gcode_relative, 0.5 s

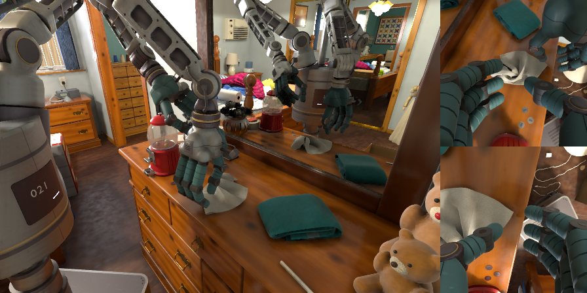R 645 99 94, -5 -5 -100, -57 -82 7, 39, tips 0 -35 232, 37 32 234, 0 32 234, -37 32 234. L 587 302 245, 62 -35 -71, -48 -88 1, 38, tips 0 35 232, 37 -32 234, 0 -32 234, -37 -32 234. Camera 748 -547 562, -7 90 -42, 100 7 -1

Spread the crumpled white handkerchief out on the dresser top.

T1 G91 G1 X-2.7 Y6.4 Z-13.4 A-1.0 B0.3 C-9.2 S40.0
T2 G91 G1 X3.2 Y-3.9 Z-4.3 A-0.1 B-2.2 C-1.0 S38.8
